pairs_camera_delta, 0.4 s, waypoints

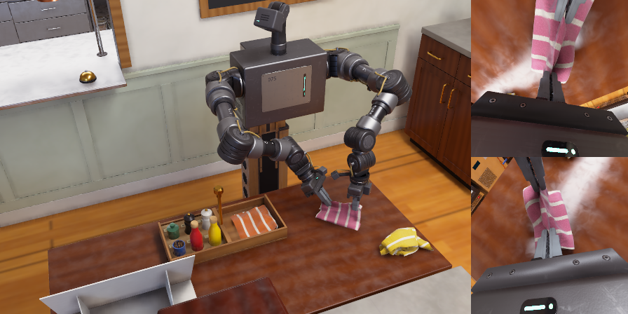R 352 171 1844, 61 77 17, -46 53 -71, 3. L 442 182 1796, 4 82 57, 46 -52 72, 3. Base. Camera 1272, -4 -82 -57

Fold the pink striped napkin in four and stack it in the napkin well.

R: position x=-7 y=+16 z=-6 rotation rx=-0.4 ry=-0.5 rz=-0.1 grip=+1 | L: position x=-8 y=+16 z=-6 rotation rx=-0.1 ry=+0.0 rz=+0.0 grip=+1 | base forward=+0 left=+0 turn_left=+0.0
